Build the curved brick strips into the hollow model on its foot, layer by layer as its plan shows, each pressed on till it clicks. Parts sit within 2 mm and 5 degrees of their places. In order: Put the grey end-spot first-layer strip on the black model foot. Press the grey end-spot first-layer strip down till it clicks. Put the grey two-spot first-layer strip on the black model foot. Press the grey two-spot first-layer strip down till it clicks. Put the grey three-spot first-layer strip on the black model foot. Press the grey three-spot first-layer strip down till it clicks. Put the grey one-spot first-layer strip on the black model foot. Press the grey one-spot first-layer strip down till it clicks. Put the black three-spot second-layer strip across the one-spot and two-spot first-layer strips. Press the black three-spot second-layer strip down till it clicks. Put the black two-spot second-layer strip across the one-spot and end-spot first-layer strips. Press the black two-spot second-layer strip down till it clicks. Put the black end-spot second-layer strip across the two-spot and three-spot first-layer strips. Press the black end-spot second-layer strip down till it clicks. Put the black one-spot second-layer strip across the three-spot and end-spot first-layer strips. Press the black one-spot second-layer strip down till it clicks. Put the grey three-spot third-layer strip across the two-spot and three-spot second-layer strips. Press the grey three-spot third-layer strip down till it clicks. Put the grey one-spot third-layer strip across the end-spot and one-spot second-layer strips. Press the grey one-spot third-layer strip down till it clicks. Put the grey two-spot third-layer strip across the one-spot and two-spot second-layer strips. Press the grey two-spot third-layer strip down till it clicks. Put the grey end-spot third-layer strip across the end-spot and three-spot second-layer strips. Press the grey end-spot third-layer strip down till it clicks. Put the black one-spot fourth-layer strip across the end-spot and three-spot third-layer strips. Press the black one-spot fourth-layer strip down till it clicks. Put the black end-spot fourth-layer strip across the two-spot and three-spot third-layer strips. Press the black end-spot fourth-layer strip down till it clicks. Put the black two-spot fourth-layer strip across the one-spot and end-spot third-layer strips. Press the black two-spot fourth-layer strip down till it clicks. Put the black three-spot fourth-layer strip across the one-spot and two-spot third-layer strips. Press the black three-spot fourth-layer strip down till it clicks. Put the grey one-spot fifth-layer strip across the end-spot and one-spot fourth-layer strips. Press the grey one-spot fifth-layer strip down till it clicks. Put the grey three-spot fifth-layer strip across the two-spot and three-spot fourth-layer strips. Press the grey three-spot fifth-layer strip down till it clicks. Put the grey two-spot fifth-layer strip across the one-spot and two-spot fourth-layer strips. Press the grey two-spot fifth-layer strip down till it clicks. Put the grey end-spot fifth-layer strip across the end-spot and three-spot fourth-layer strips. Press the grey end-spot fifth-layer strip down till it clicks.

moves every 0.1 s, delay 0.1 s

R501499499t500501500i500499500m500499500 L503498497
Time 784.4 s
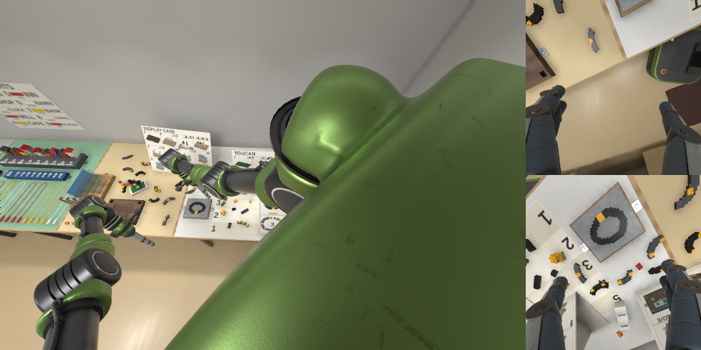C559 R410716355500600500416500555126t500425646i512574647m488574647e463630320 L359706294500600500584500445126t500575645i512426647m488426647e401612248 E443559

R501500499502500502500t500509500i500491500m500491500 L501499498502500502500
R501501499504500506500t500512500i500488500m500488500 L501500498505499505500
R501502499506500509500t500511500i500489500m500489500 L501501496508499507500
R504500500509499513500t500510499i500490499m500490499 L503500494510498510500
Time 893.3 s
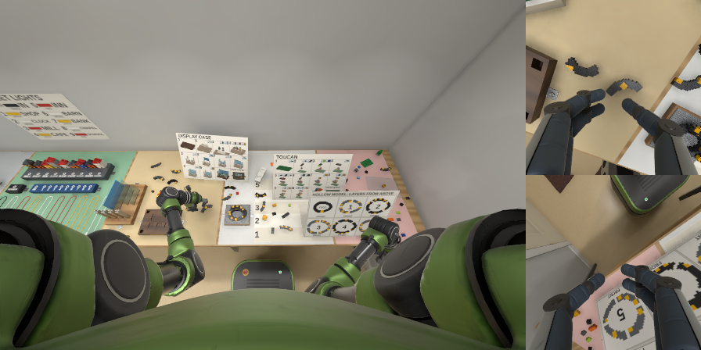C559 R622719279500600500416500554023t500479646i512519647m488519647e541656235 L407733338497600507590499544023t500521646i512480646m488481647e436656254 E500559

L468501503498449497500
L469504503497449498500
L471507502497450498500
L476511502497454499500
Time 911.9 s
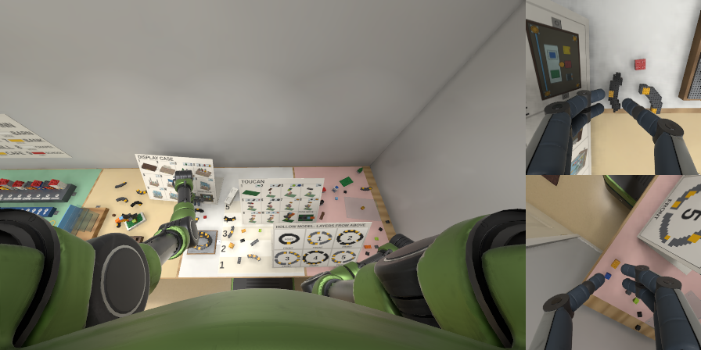C559 R632720259500600500434500575023t500479646i512519647m488519647e541656239 L401740338500600502490502401024t500521646i512480647m488480647e429649280 E500559

L500519500
L500516499
L500512499
hold
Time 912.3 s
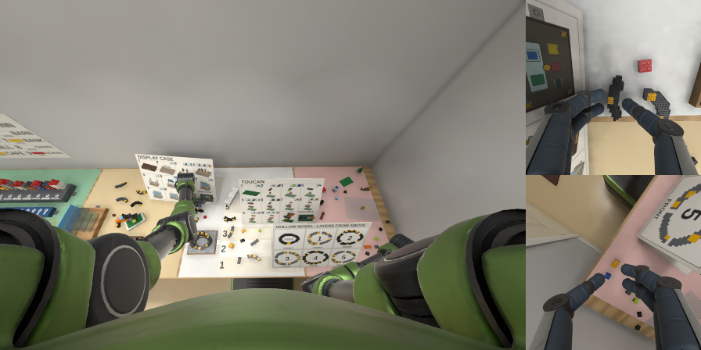C559 R632720259500600500434500575023t500479646i512519647m488519647e541656239 L401747338500600502489502401024t500521646i512480647m488480647e428647284 E500559

L500503499
hold
Lt500501500
hold
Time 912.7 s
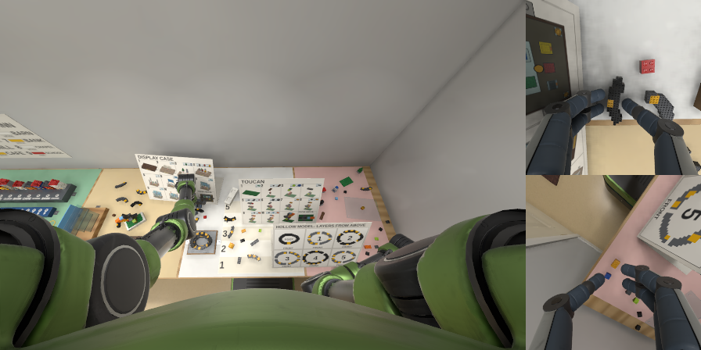C559 R632720259500600500434500575023t500479646i512519647m488519647e541656239 L401748338500600502489502401023t500520646i512480647m488480647e427646286 E500559

hold
Lt500495500i500505500m500505500
hold
Li500505500m500505500
Lt500495500i500506500m500506500
Lt500495500i500506500m500506500
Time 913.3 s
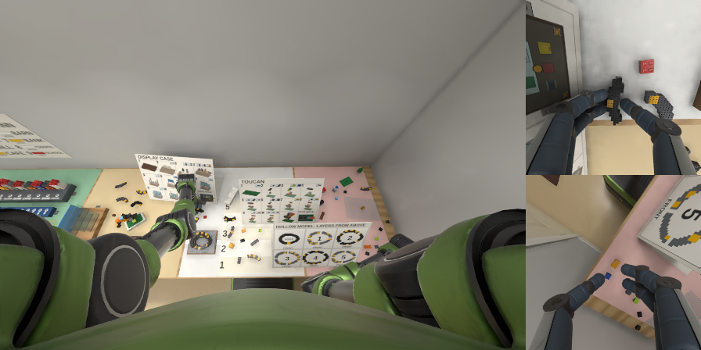C559 R632720259500600500434500575023t500479646i512519647m488519647e541656239 L401748338500600502489502401016t500517646i512484647m488484647e427646286 E500559

Lt500497500i500506500m500506500
Lt500497499i500502499m500502499
Lt500494497i500503498m500503498
L500502500i500502498m500502498
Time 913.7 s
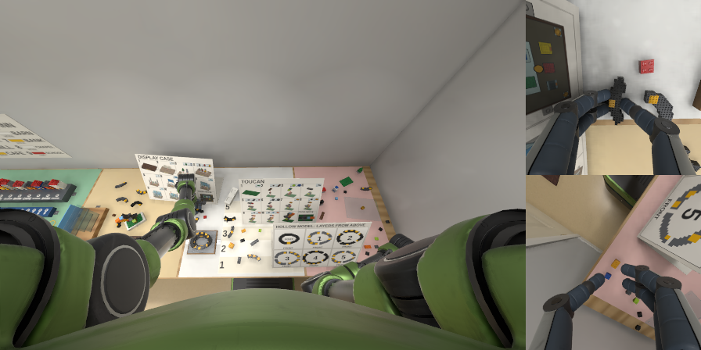C559 R632720259500600500434500575023t500479646i512519647m488519647e541656239 L401748338500600501489501401013t500517646i512488647m488487647e427646286 E500559

L500504500t500492498i500504499m500504499
L500504500i500505499
L500504500501501500500
hold
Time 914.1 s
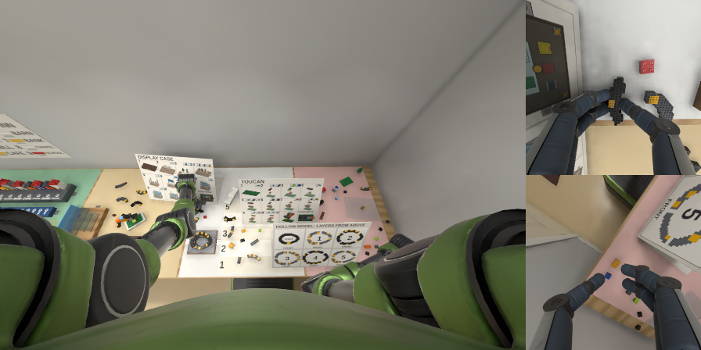C559 R632720259500600500434500575023t500479646i512519647m488519647e541656240 L401748339500600501489501401012t500516646i512487647m488487647e427646287 E500559

hold
hold
R499487500500497500500 L500493500504500501500
R499473500500494500500 L499481499507498502500
R499454499500489500500 L496469496510490503500
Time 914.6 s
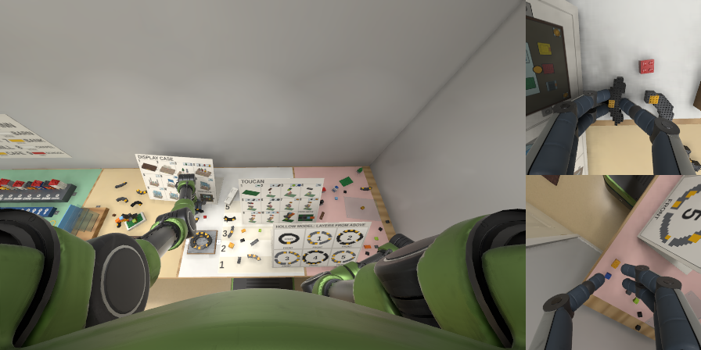C559 R632719259500600500434500575023t500479646i512519647m488519647e541656240 L401748339500600502488502401012t500516646i512487647m488487647e427646286 E500559

R500440498500486500500 L492463491511480503500
R500428497500483500500 L488467487511468501500t500494498i500505498m500505498
R498423501500481500500 L484474485510460499500
R490426514500480500500 L480483485509454497500
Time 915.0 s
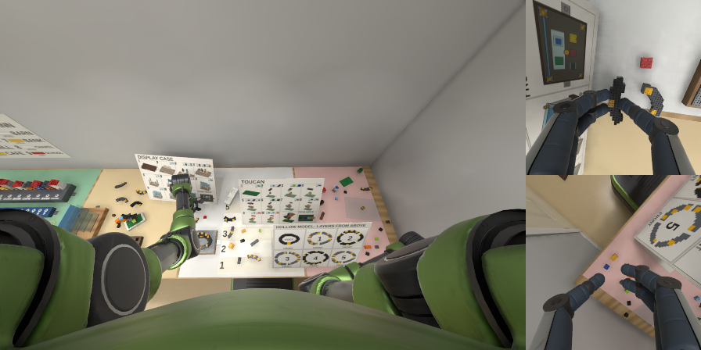C559 R632702259500600500424500565023t500479646i512519647m488519647e539656239 L399738337495599513506513401012t500516646i512487647m488487647e431652271 E500559

R480436531500480500500 L477489484507452495500
R469456549500480500500 L475494484505451494500
R461475560500480501500 L474497483503451493500
R456489567500480501500 L474499482502451492500
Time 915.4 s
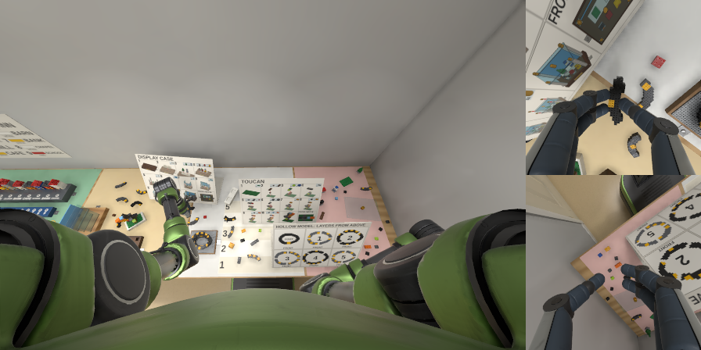C559 R627680267501600500411501546023t500479646i512519647m488519647e541656238 L392733333491598518556520419012t500516646i512487647m488487647e430654265 E500559

R454495569501480501500 L474499482501451492500
R454497571501480501500 L474499482501451492500
R454497571501480501500 L475499482500451492500
R454497572501479501500 L475499483500451492500
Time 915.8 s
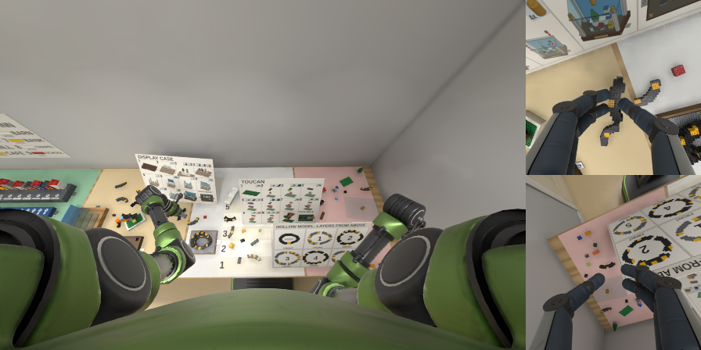C559 R613676289501600499403501525023t500479646i512519647m488519647e544656234 L383733327490599514591514462012t500516646i512487647m488487647e427654262 E500559

R453497572501479501500 L475499483500451493500
R453497572501480501500 L474499483500451494500
R454497570501480501500 L474499482500451494500
R459497563501482501500 L474499482500451494500
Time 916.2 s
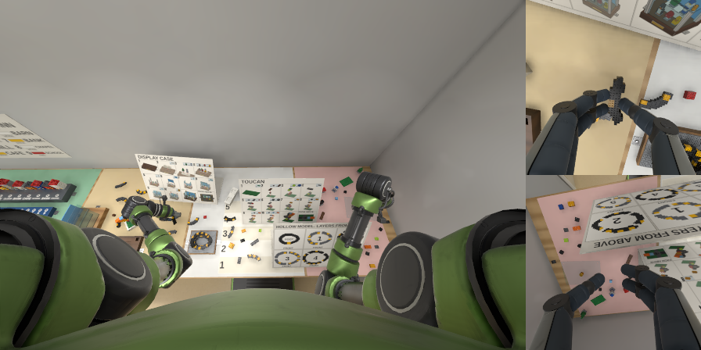C559 R598675313501600499400501502023t500479646i512519647m488519647e551657241 L375733322492599509598506517012t500516646i512487647m488487647e425654259 E500559

R464498555501484501500 L474500482500451495500
R473498542501488501500 L475500482500451495500
R480499530501492501500 L475500482499451496500
R489499517501495501500 L475499482499451496500
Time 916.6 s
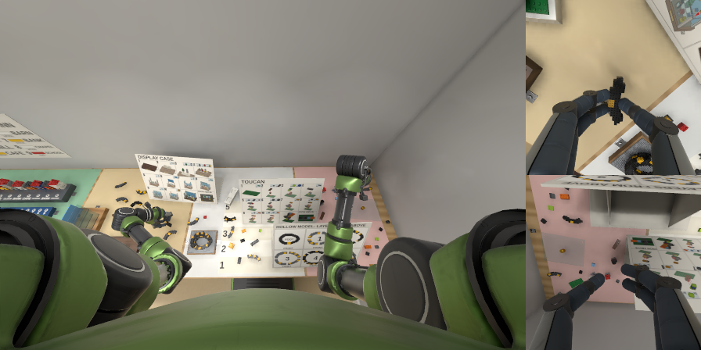C559 R586674332501600499401501483023t500479646i512519647m488519647e554657252 L366733316495600505575500566012t500516646i512487647m488487647e425655255 E500559

R495500508 L475499483499451496500
L478499484499456497500
L481499487499462498500
L485499490499471499500
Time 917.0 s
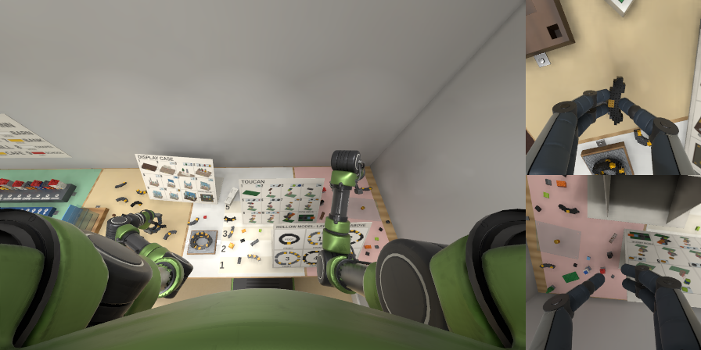C559 R583674336500600500402500479023t500479646i512519647m488519647e554656256 L358733310499600502529499596012t500516646i512487647m488487647e427655252 E500559

L489499492499479499500
L494499495499488500500
L498499497499494500500
hold
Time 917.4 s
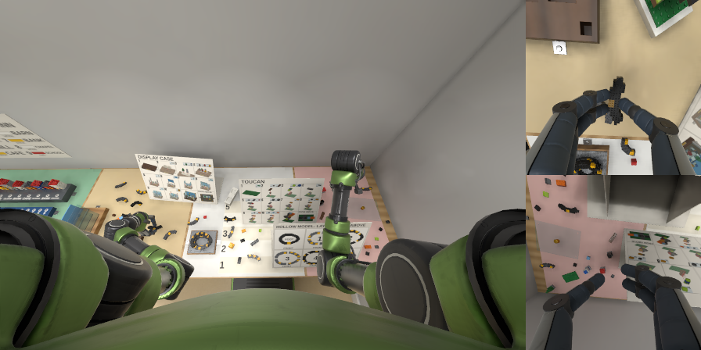C559 R583674336500600500402500479023t500479646i512519647m488519647e554656256 L353733308500600500501500600012t500516646i512487647m488487647e428656252 E500559

hold
hold
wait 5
R501497499 L500497499
R501491499e500492501 L500491499e499492500
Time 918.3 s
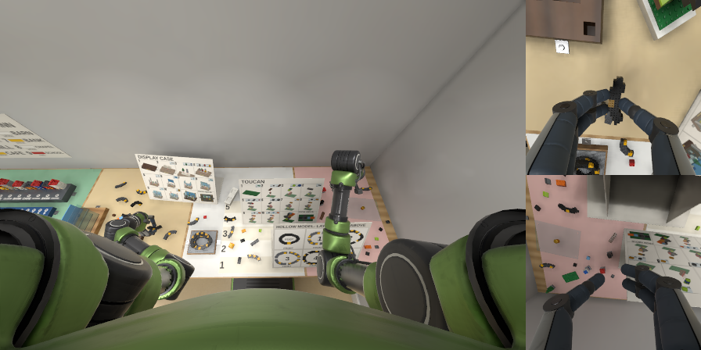C559 R583674336500600500402500479023t500479646i512519647m488519647e554656256 L353733307500600500499500600012t500516646i512487647m488487647e428656252 E500559

R501484499e500485501 L500484499e499484500
R501481499e500480500 L500481499e499480500
R501486498e500484500 L500485499e499484500
hold
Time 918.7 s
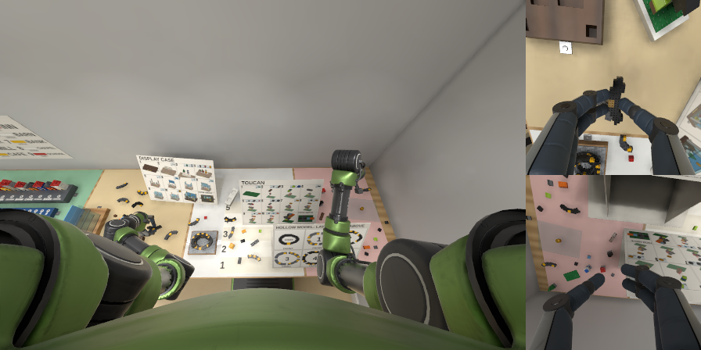C559 R583674336500600500402500479023t500479646i512519647m488519647e555656256 L353733307500600500499500600012t500516646i512487647m488487647e428656251 E500559

hold
hold
L501499500
B499497500
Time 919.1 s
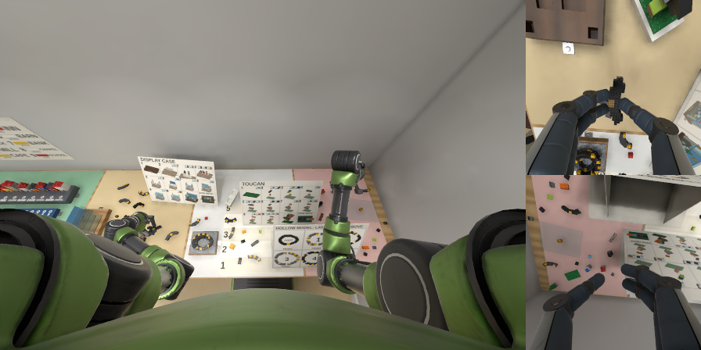C559 R583674336500600500402500479023t500479646i512519647m488519647e554656256 L353733307500600500499500600012t500516646i512487647m488487647e428656252 E500559

B495488500
B490476500
B486464500
B482454500
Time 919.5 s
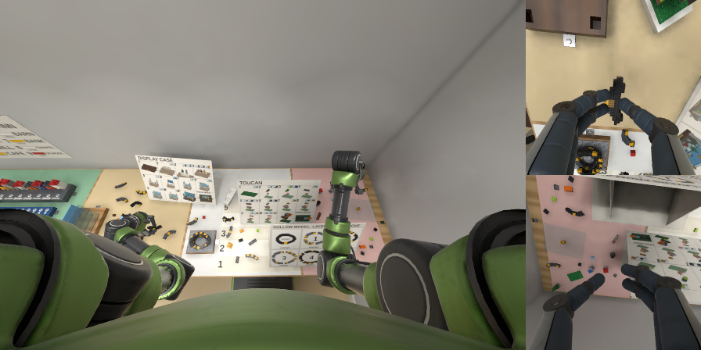C559 R585674335501600500402501479023t500479646i512519647m488519647e556656255 L355734307501600499499501600012t500516646i512487647m488487647e429656251 E500559

B479446500
B476441500
B475438500
B475438500
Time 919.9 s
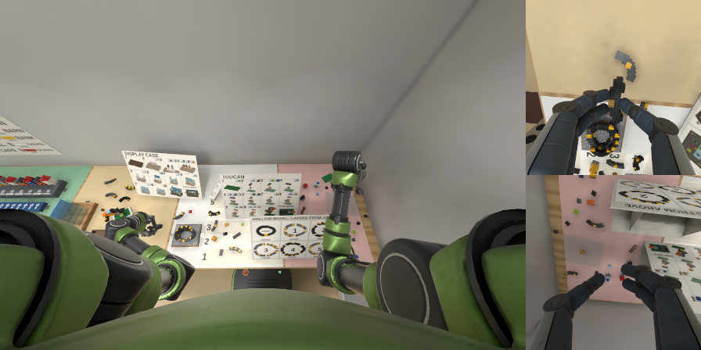C559 R583675336500600500402500479023t500479646i512519647m488519647e551656257 L353733307500600500499500600012t500516646i512487647m488487647e425656253 E500559

B477441500
B479446500
B481453500
B485463500
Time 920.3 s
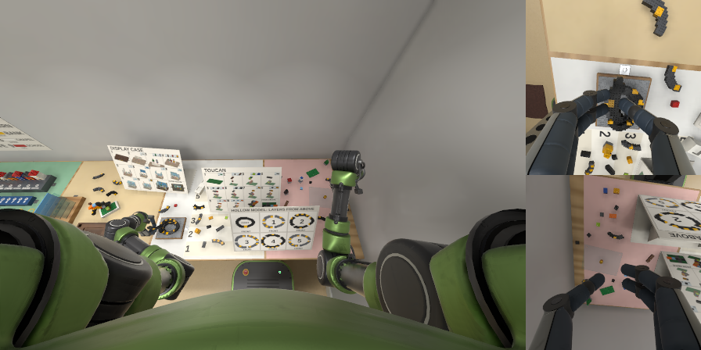C559 R582675337500600500402500479023t500479646i512519647m488519647e551656257 L353733308500600500499500600012t500516646i512487647m488487647e424656253 E500559

B490474500
B495486500
hold
hold
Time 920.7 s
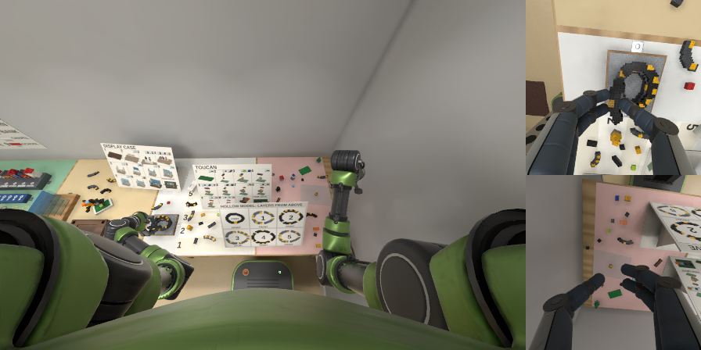C559 R582675337499600501402500479023t500479646i512519647m488519647e552656257 L352733308499600500499500600012t500516646i512487647m488487647e425656253 E500559

hold
hold
hold
hold
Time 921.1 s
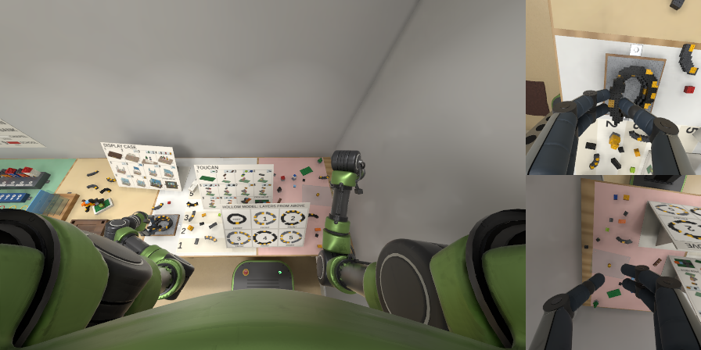C559 R583674336500600500402500479023t500479646i512519647m488519647e556656255 L354734307500600499499501600012t500516646i512487647m488487647e429656251 E500559

hold
hold
hold
hold
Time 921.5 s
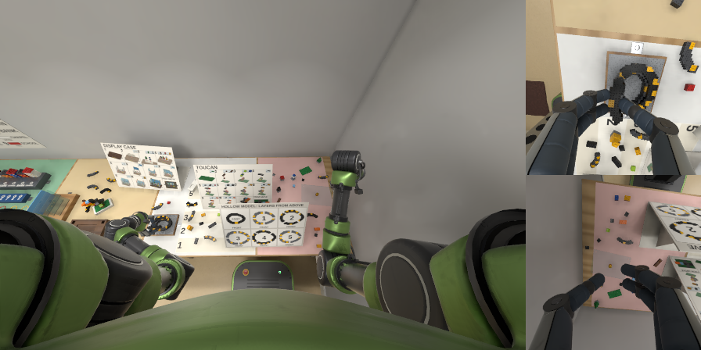C559 R583674336500600500402500479023t500479646i512519647m488519647e554656256 L353733308500600500499500600012t500516646i512487647m488487647e427656252 E500559

hold
hold
L501500499
L502510499
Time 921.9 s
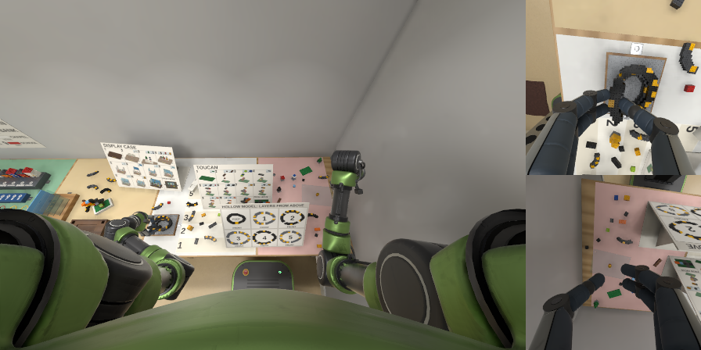C559 R583674336500600500402500479023t500479646i512519647m488519647e555656255 L353733308500600500499500600012t500516646i512487647m488487647e428656252 E500559

L502520500499500500500
L502526500
L501524501499499500500
L501516500
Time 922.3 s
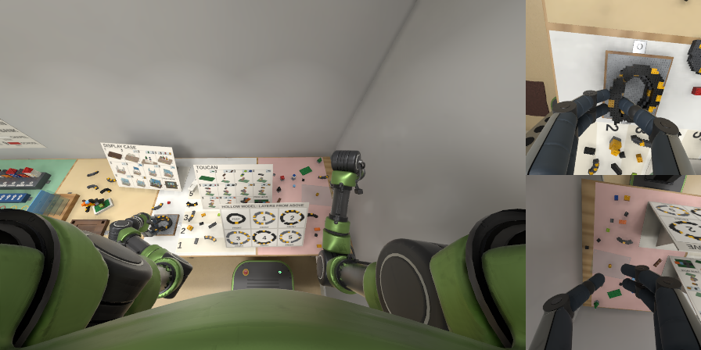C559 R583674336500600500402500479023t500479646i512519647m488519647e554656256 L354739308500600499499501600012t500516646i512487647m488487647e426655253 E500559

hold
hold
hold
hold
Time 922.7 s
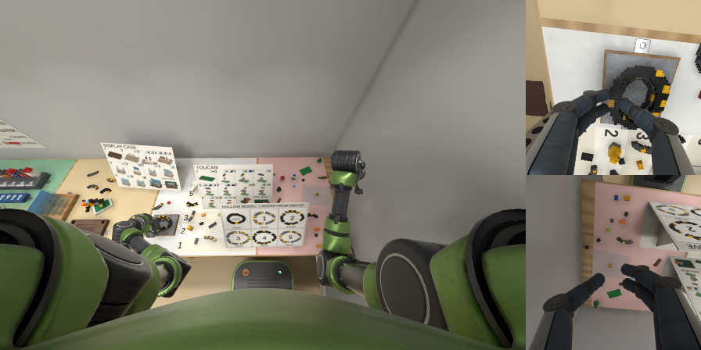C559 R583674336500600500402500479023t500479646i512519647m488519647e555656255 L354743308500600498498502600012t500516646i512487647m488487647e425655253 E500559

hold
L500501499500500502500
L500502499500500504500
L500502499499500507500
L501502499499500507500
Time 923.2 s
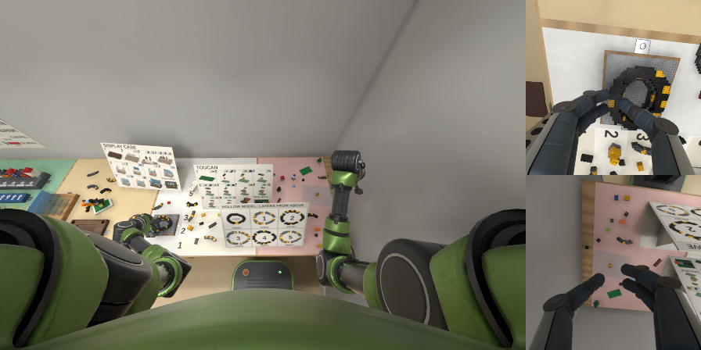C559 R583674336500600500402500479023t500479646i512519647m488519647e555656255 L354743308499600498498502600012t500516646i512487647m488487647e426655253 E500559

L502502499499500506500
L502501499500500504500
L503500499
L503500499
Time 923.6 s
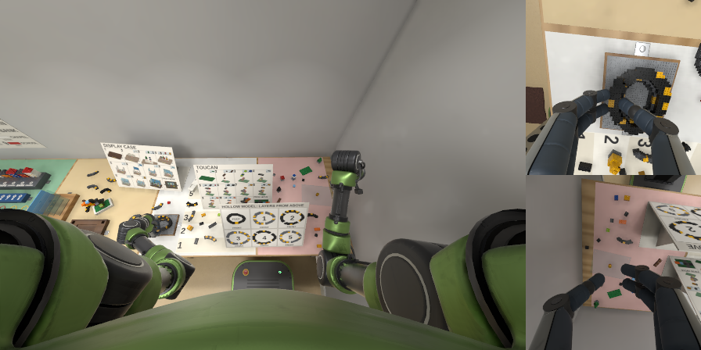C559 R583674336500600500402500479023t500479646i512519647m488519647e554656256 L354744308492600497498503600012t500516646i512487647m488487647e428656252 E500559

hold
L501500499500500498500
L500500499501500496500
L499500499501500494500
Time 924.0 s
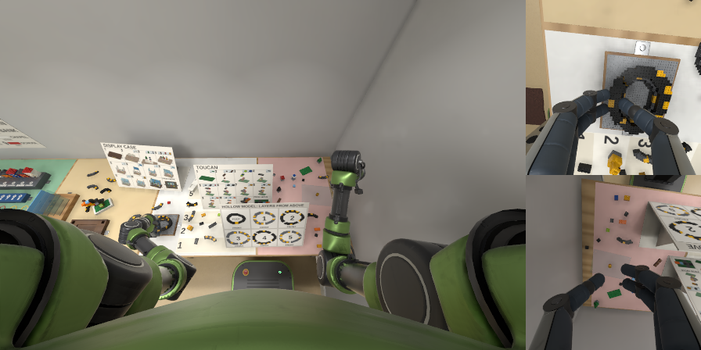C559 R583674336500600500402500479023t500479646i512519647m488519647e554656256 L354744308491600497498503600012t500516646i512487647m488487647e429656252 E500559

L499501499501500494500
L498501499500500494500
L499502500
L499502500
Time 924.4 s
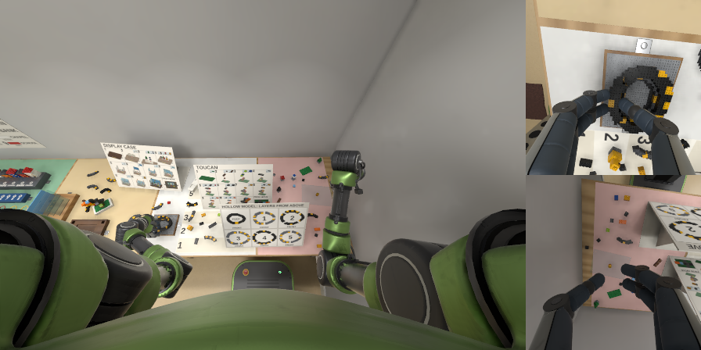C559 R583674336500600500402500479023t500479646i512519647m488519647e555656256 L354745308498600498498502600012t500516646i512487647m488487647e426655253 E500559

L500502501
L500502500
L501502500
L501502499
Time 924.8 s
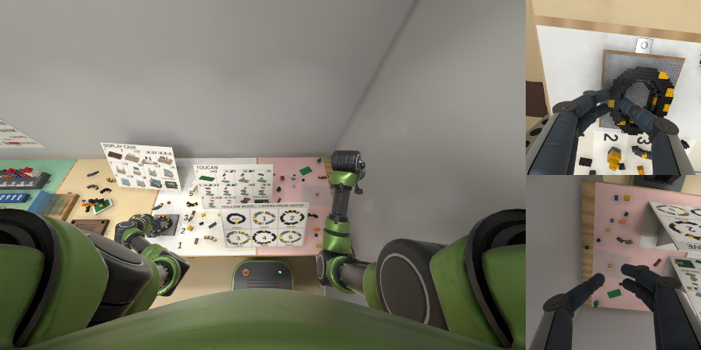C559 R583674336500600500402500479023t500479646i512519647m488519647e554656255 L354745308500600498498502600012t500516646i512487647m488487647e424655254 E500559

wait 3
Lt500497499i500503499m500502499
Lt500499500i500500501m500500501
Lt500501500i500498500m500498500
Lt500503500i500497500m500497500
Lt500504499i500496499m500496499
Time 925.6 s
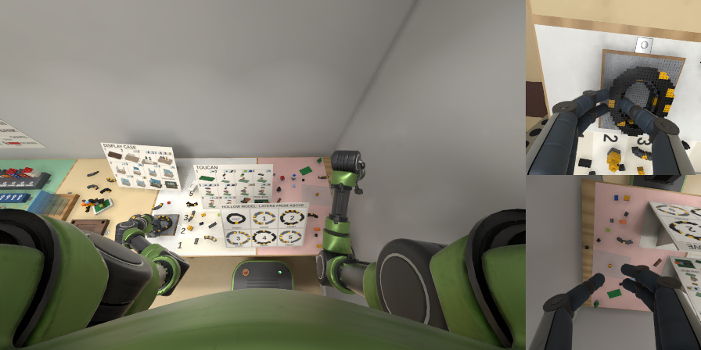C559 R583674336500600500402500479023t500479646i512519647m488519647e554656256 L354746308500600498498502600014t500517646i512486648m488486647e424655254 E500559

L500500499t500503500
Lt500501500i500497500m500497500
Lt500499500
L500498499
L500496499
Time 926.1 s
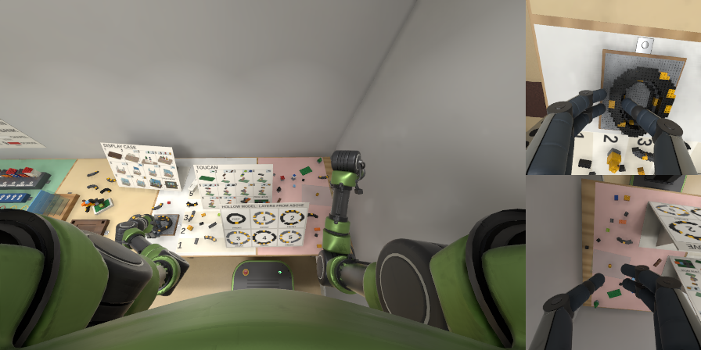C559 R583674336500600500402500479023t500479646i512519647m488519647e554656256 L354746308500600498498502600021t500520646i512482647m488482647e423655254 E500559

L501493499i500500499m500501500
L501491500t500499500
L501491501
L501493503
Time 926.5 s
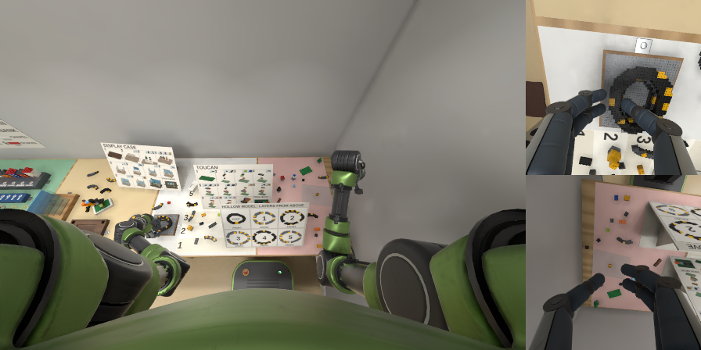C559 R583674336500600500402500479023t500479646i512519647m488519647e555656256 L354744308500600498498502600019t500519646i512482646m488483647e424655254 E500559

L500495503
hold
L500499501
hold
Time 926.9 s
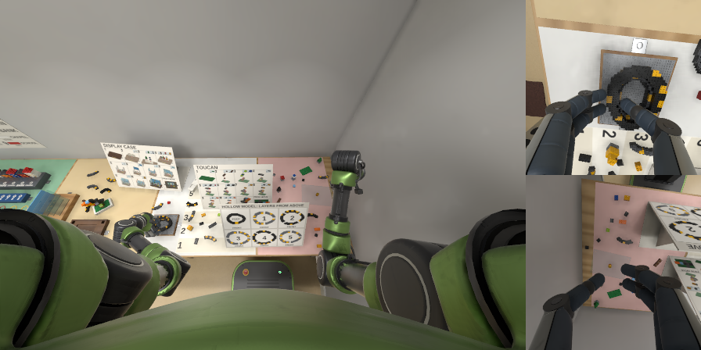C559 R583674336500600500402500479023t500479646i512519647m488519647e554656256 L354743309500600498498502600019t500519646i512482646m488483647e424655254 E500559

hold
hold
L500499505
L500499510
L500499513
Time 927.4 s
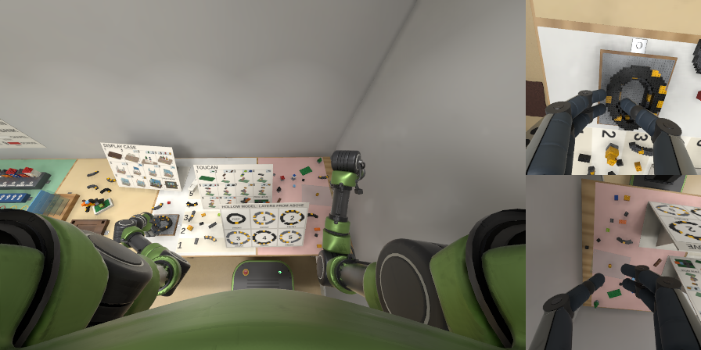C559 R583674336500600500402500479023t500479646i512519647m488519647e554656256 L354743310500600498498502600019t500519646i512482646m488483647e424655254 E500559

L501501510
L501503506
L501506502
L500509500
